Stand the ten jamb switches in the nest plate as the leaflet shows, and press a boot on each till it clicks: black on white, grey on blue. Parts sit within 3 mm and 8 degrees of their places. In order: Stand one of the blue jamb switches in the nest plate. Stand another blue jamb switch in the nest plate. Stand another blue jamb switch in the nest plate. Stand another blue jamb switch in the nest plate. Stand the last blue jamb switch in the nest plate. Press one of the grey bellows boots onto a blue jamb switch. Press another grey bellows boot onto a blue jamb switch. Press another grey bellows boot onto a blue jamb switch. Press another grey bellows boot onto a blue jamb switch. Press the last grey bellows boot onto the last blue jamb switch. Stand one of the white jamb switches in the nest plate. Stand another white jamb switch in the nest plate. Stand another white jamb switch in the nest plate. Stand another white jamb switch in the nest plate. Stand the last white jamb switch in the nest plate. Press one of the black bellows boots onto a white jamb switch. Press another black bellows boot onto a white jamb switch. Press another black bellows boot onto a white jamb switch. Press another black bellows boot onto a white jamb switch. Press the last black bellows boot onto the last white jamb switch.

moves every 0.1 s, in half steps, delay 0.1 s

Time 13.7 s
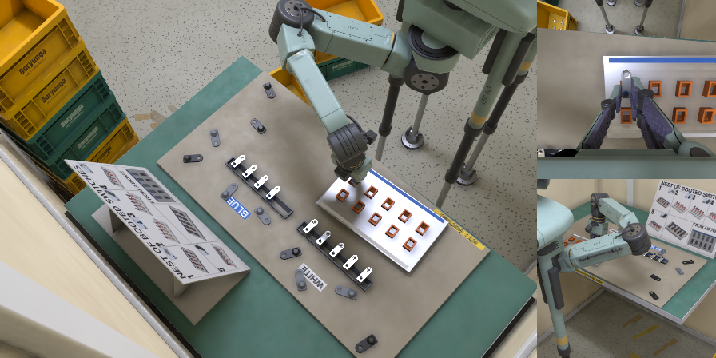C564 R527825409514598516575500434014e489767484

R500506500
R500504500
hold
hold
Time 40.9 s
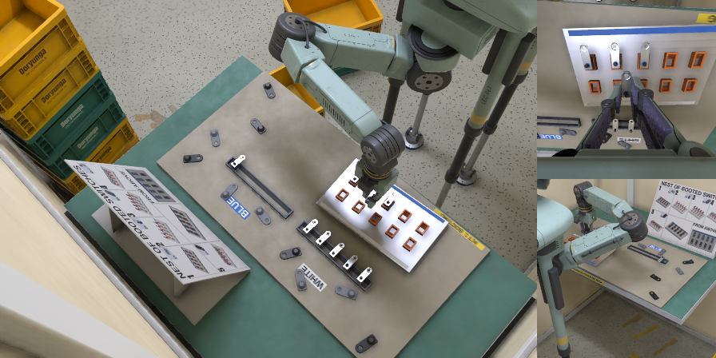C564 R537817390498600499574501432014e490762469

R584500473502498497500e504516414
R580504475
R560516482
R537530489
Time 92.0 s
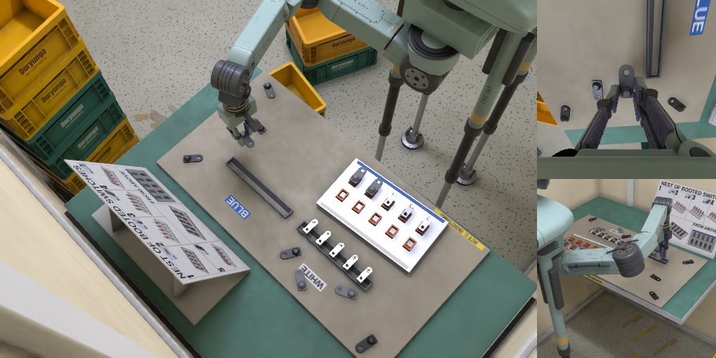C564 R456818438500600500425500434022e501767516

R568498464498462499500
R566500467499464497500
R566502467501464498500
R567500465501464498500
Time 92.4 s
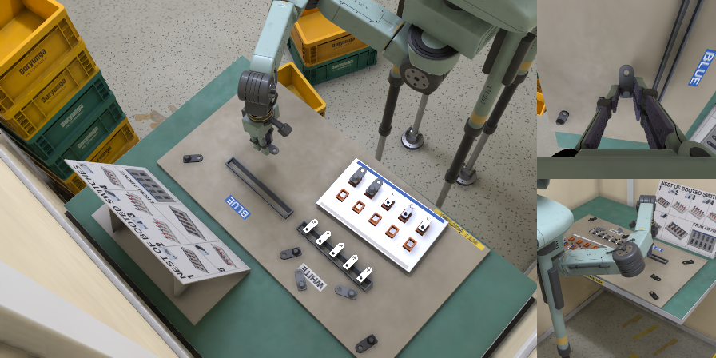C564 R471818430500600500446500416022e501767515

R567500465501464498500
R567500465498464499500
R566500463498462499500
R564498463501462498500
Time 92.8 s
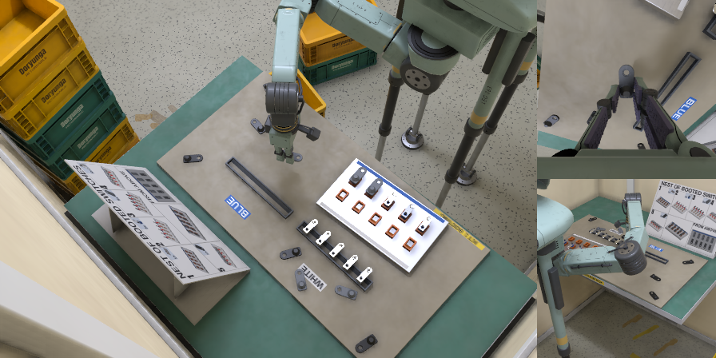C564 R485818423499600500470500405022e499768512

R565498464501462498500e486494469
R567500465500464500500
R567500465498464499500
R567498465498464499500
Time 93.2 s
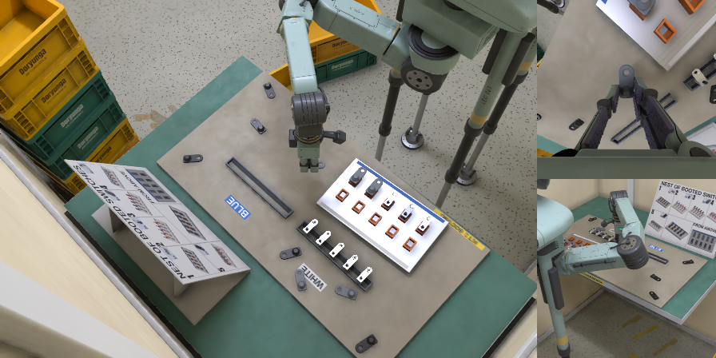C564 R499818415499600501497501400022e496767506

R567498465501464498500
R569500466501464498500
R566500467498464499500
R565498469498464499500
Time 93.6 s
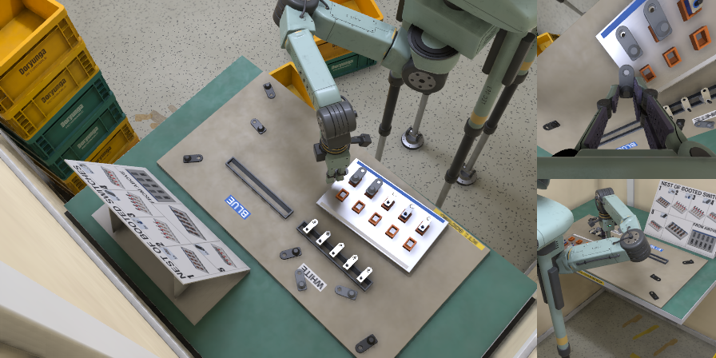C564 R514818408500600501525501403022e492766496

R566498467500464500500
R569498466500464500500
R567500465501464498500
R564500466499464497500e496492432
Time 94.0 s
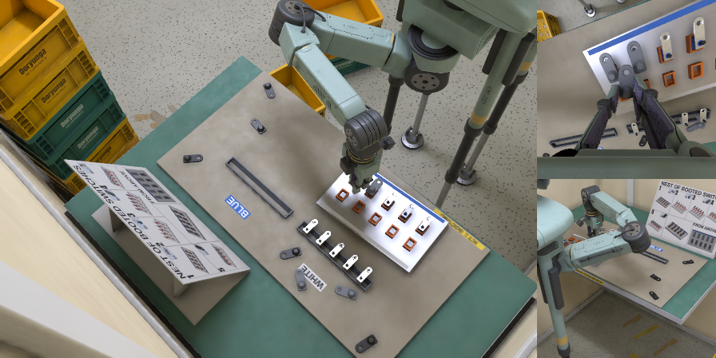C564 R529817400499600500550501413022e489766483

R564500466498464499500e500492433
R562500469500466500500
R553510473500472500500
R540520480498480499500
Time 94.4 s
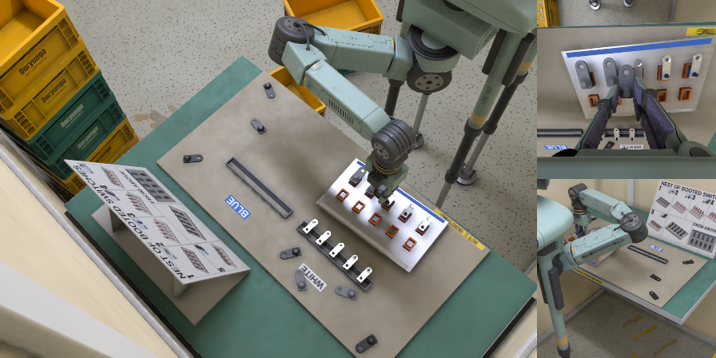C564 R542817393499600501571501429022e489764468

R521526489
R506522497
R500514500501500498500
hold
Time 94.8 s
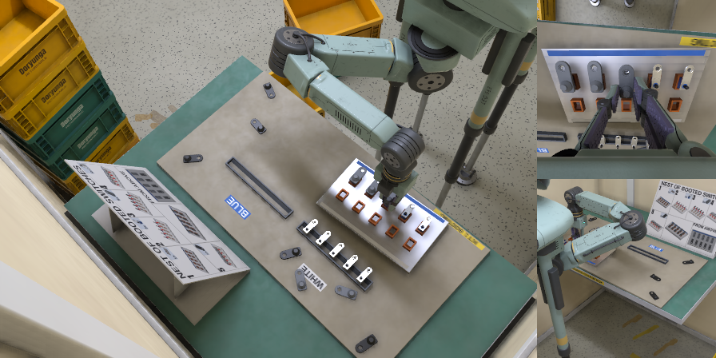C564 R546822391500600500575500434022e489766461

R500500500500500500500
hold
hold
R502500501
R502502501
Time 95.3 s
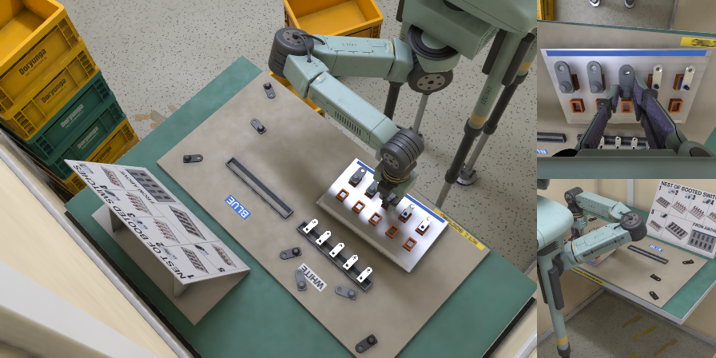C564 R546823391500600500575500434022e489766461

R502506501
R500508500
R500506500
R500506500
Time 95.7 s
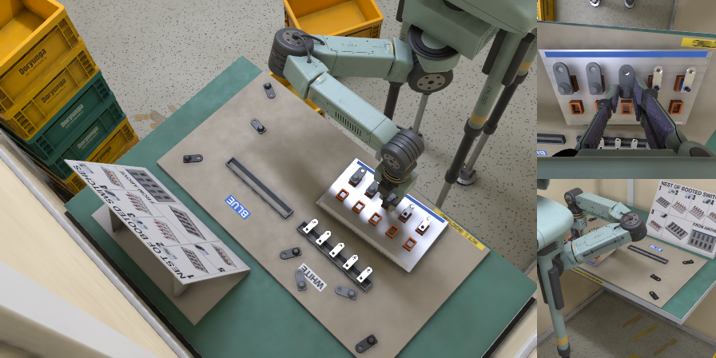C564 R546824391500600500575500434022e489766461

R500506500
R500506500
hold
hold
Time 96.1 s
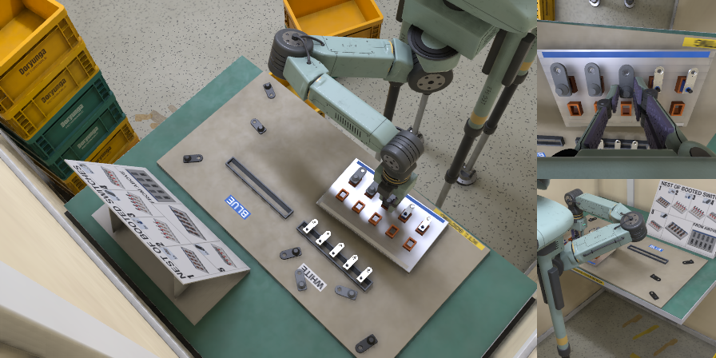C564 R546825391500600500575500434022e488767461

hold
R500502500
R497504501
hold
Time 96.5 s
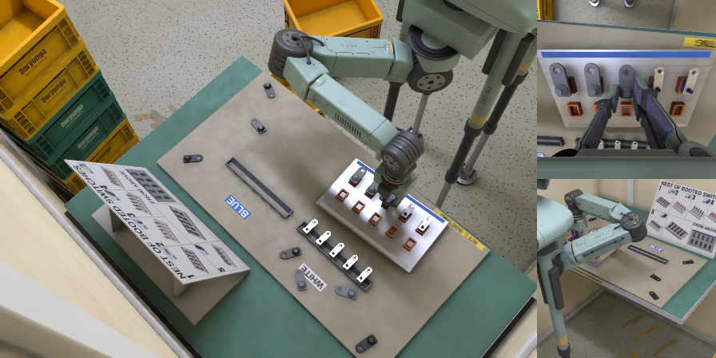C564 R546825391500600500575500434022e488767461

R500504500
R500506500
R500508500
R498508499
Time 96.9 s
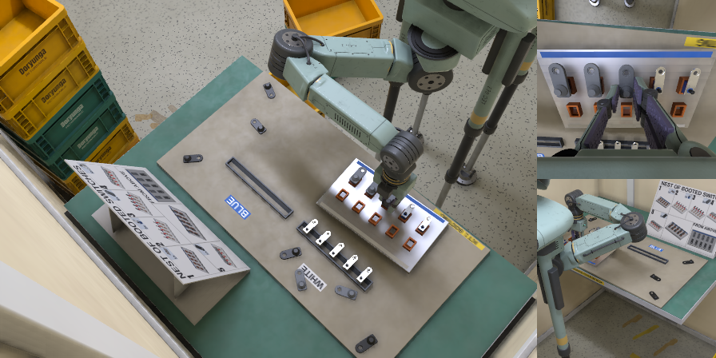C564 R546826392500600500575500434022e488767461

R498510499
R500512500
R500514500
R500516500
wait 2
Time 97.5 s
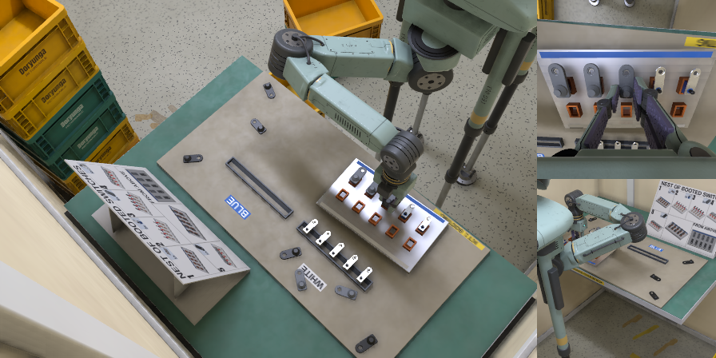C564 R546826392500600500575500434022e488767461

R500510500
R498506499
R500502500
R500498500
R500496500
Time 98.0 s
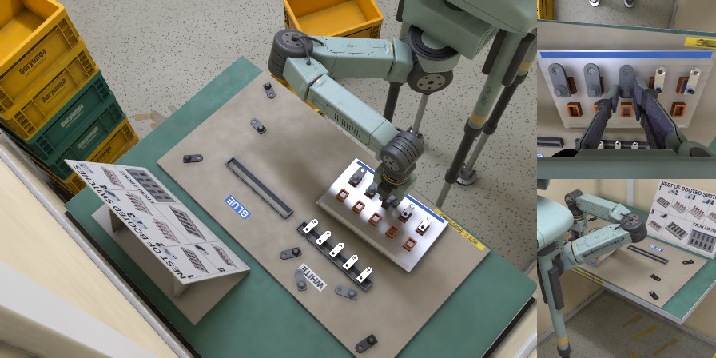C564 R546826391500600500575500434022e488768461

R500494500
hold
R500498500
hold
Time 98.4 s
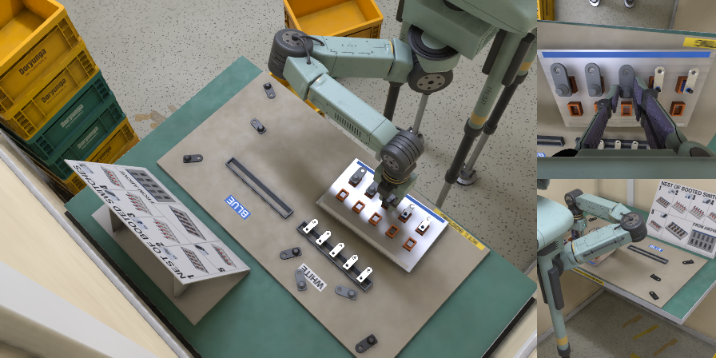C564 R546825392500600500575500434022e488767461

hold
R500504500
R500508500
R500508500
R500506500
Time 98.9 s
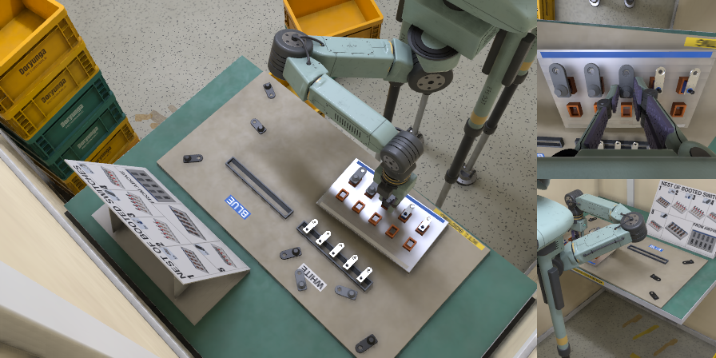C564 R546826392500600500575500434022e488767461

hold
hold
R500504500500500500515
R500504500500500500509
hold
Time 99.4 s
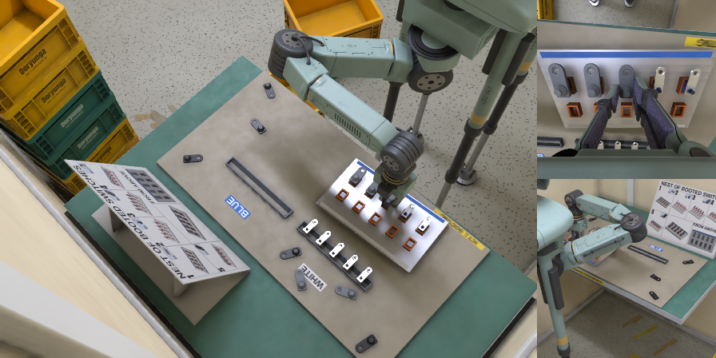C564 R546826392500600500575500434024e488767461

R500502500
hold
hold
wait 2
R500488500
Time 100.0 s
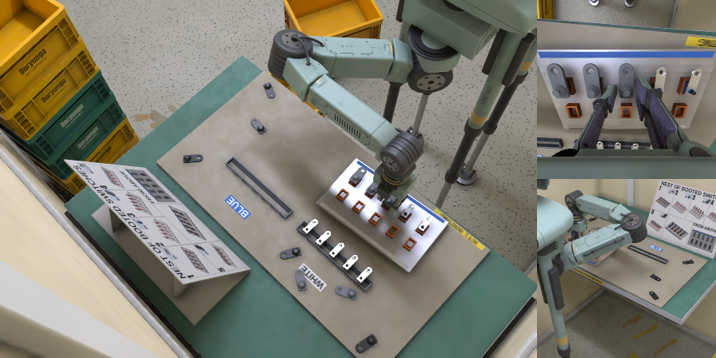C564 R546826391500600500575500434031e488768461

R499476497
R498466492500506500500
R492466482500512500500
R482474464500522500500
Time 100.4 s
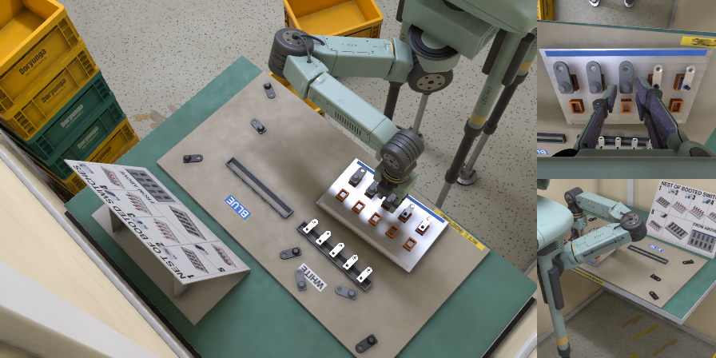C564 R546822391500600500574500433031e489766461

R471490448500532500500
R467500438500536500500
R468502437500538500500
R470500436499538502500e505510456
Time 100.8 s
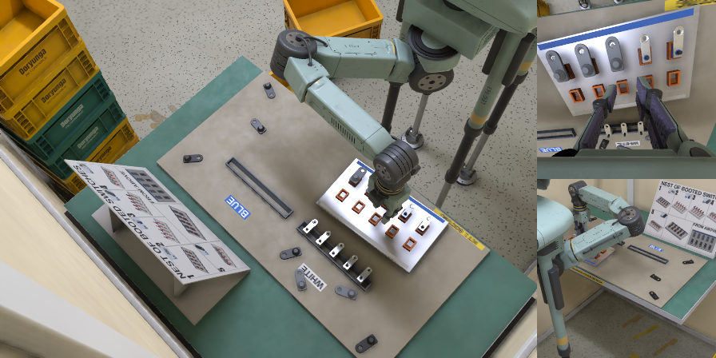C564 R541819381500600500558500419031e491763456

R470498436499538502500e503520455
R469500438500536500500
R468500439500536500500
R467500441499538502500
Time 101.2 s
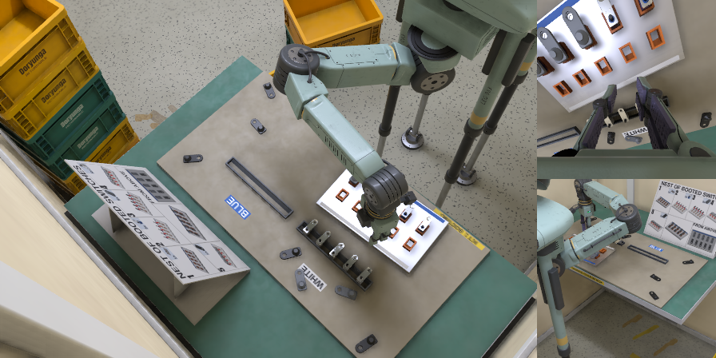C564 R534819367500600501534501406031e492765447

R467502438497536501500
R465500437497536501500
R467500438499538502500
R468500439499536502500
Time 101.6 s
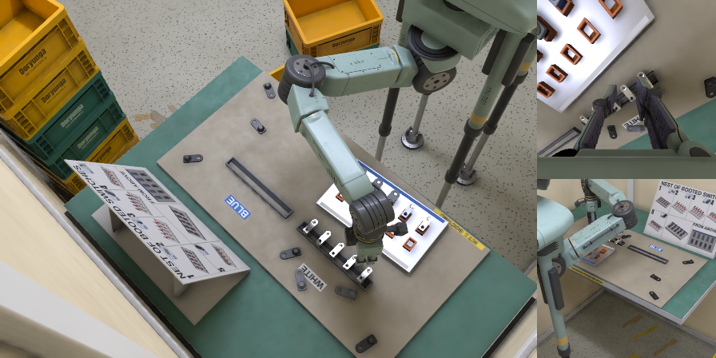C564 R527819354501600501506501400031e495764438

R468502439499536502500
R470510440499538502500
R475518448497536501500
R483532466497528501500
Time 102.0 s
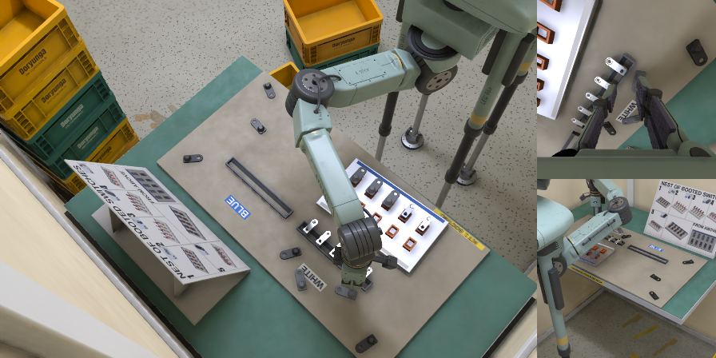C564 R520820341500600501478501402031e499765428

R491544483499520502500
R499542495
R501528498
R500512500
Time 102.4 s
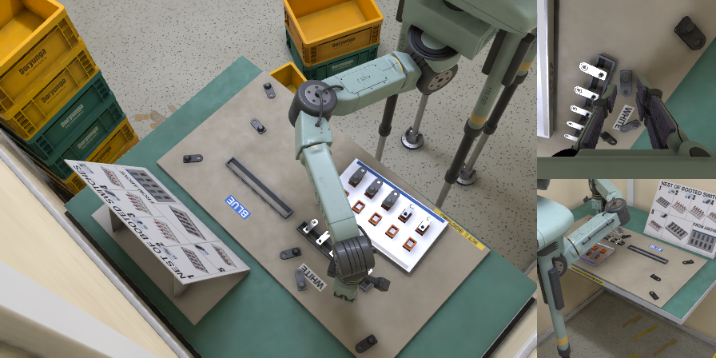C564 R518827336500600501463501407031e500769424

R500504500
hold
hold
R502504501
R503510499
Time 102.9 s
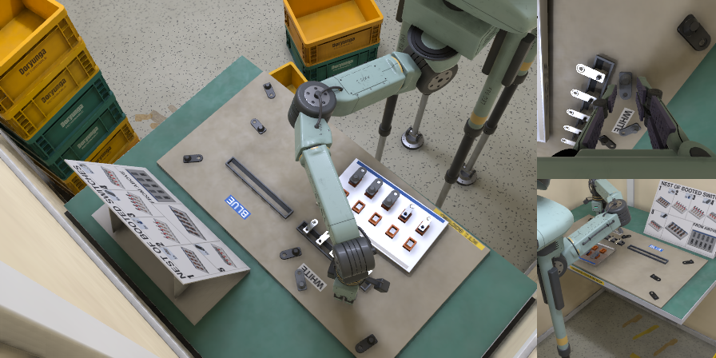C564 R518829336500600501464500407031e500770424

R501512498
R500510500
R500508500
R500508500
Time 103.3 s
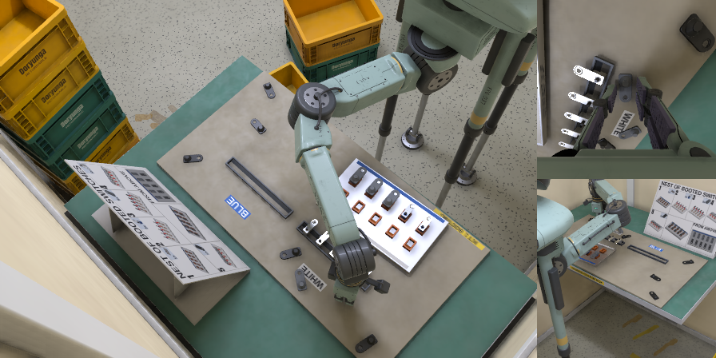C564 R518831336500600501464500407031e500770424

R500508500
R500508500
R500508500
R500508500
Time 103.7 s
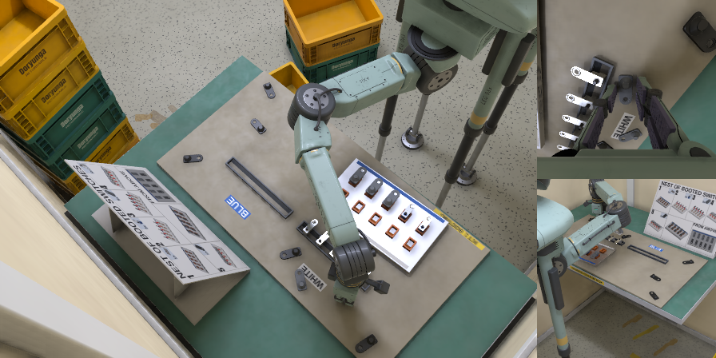C564 R518833336500600501464500407031e500771424

hold
hold
hold
R500500500500500500481
hold
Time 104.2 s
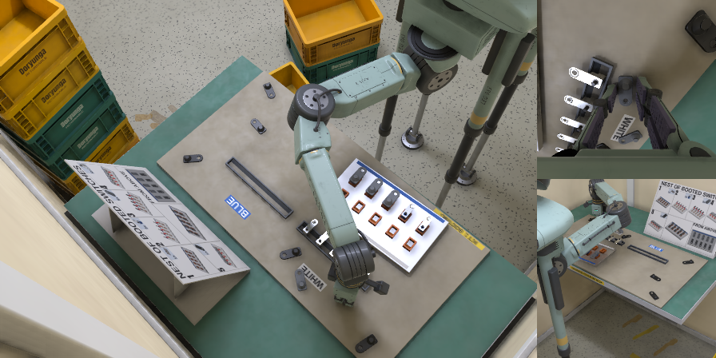C564 R518834336500600500464500407031e499772424

hold
hold
hold
hold
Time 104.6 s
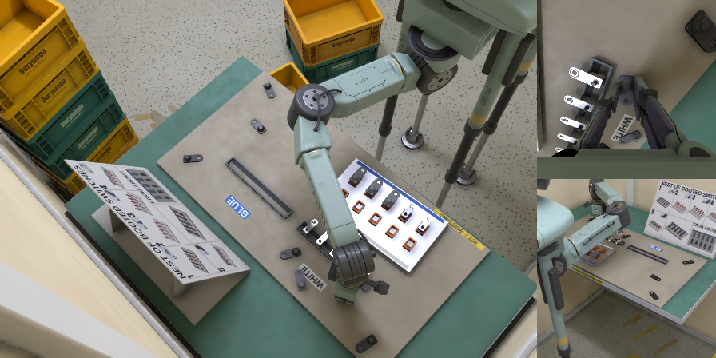C564 R518834336500600500464500407023e499772424

hold
hold
hold
hold
R500490500
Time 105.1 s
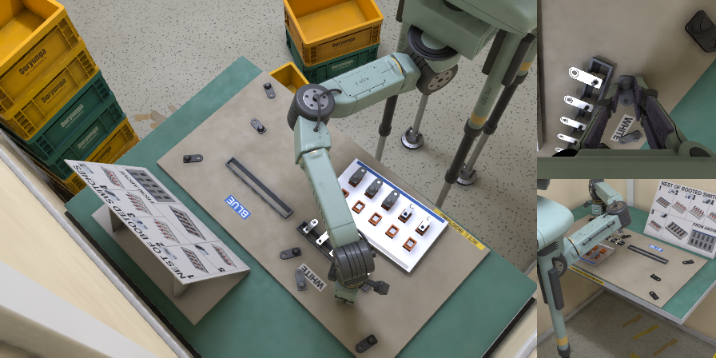C564 R518834336500600500464500407022e499772424

R500476500
R500460500
R502450501500504500500
R502450504500518500500
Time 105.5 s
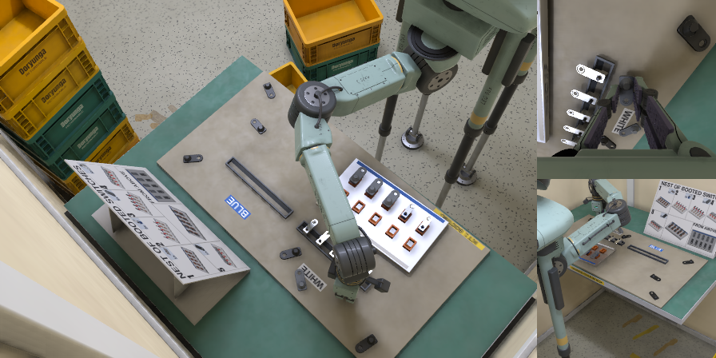C564 R518828336500600500463500407022e500770425

R508454507500530500500
R517468515500536500500
R526480522500538500500
R533490527501538498500
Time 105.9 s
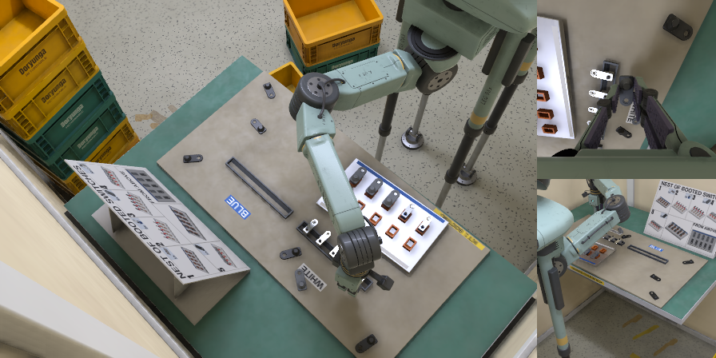C564 R520819338499600500444500417022e501764426

R535496528501538498500e489504514
R535500528500538500500e487510513
R535502528500538500500
R537500529500538500500e496494511
